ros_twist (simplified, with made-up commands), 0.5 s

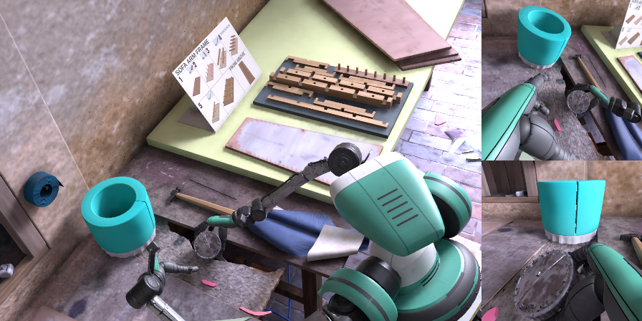R 691 230 23, 5 70 -71, 95 19 26, 77, tips 17 -8 123, 28 84 129, 3 83 127, -21 84 124, -41 72 112. L 557 401 256, -17 -78 -60, -96 -1 30, 96, tips 14 3 124, 26 -140 100, 4 -152 103, -13 -91 121, -28 -93 108. Base. Camera -199 782 1445, 53 -46 -71, -74 -67 -12

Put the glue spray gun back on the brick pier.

right_twist: {linear: {x: -0.005, y: 0.004, z: 0.002}, angular: {x: -0.03, y: -0.01, z: 0.34}}
right_gripper: {position: 0.061}
right_thumb: {thumb_x: 0.000, thumb_y: 0.000, thumb_z: 0.000}
right_index: {index_x: 0.000, index_y: 0.000, index_z: 0.000}
right_middle: {middle_x: 0.000, middle_y: 0.000, middle_z: 0.000}
right_ring: {ring_x: 0.000, ring_y: 0.000, ring_z: 0.000}
right_little: {little_x: 0.000, little_y: 0.000, little_z: 0.000}
left_twist: {linear: {x: 0.000, y: 0.000, z: 0.000}, angular: {x: 0.00, y: 0.00, z: 0.00}}
left_gripper: {position: 0.096}
left_thumb: {thumb_x: 0.000, thumb_y: 0.000, thumb_z: 0.000}
left_index: {index_x: 0.000, index_y: 0.000, index_z: 0.000}
left_middle: {middle_x: 0.000, middle_y: 0.000, middle_z: 0.000}
left_ring: {ring_x: 0.000, ring_y: 0.000, ring_z: 0.000}
left_little: {little_x: 0.000, little_y: 0.000, little_z: 0.000}
cmd_vel: {linear: {x: 0.000, y: 0.000}, angular: {z: 0.000}}
